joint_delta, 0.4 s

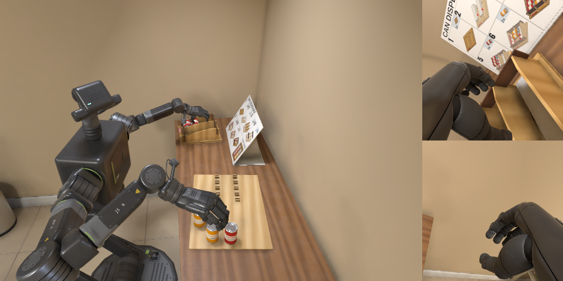R joints 135 73 -105 124 60 -74 64, 477 -325 1198, 41 -8 -91, 89 -16 42, 24, tips 16 27 124, 21 67 125, 4 66 125, -13 67 121, -28 69 109. L joints -24 55 46 95 44 -52 -17, 348 719 922, 10 49 -87, -97 -13 -19, 74, tips 15 -2 125, 21 -91 126, 4 -91 126, -12 -91 122, -27 -92 108. Torso joints 293. Base. Camera 480 -873 1843, -3 83 -56, 100 4 1

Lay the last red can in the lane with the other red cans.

R500500500500500500500501t500500500m500500500r500500500l500499500 L525533436616531382620500t500500500i500500500m500500500r500499500l499498500 B500500500
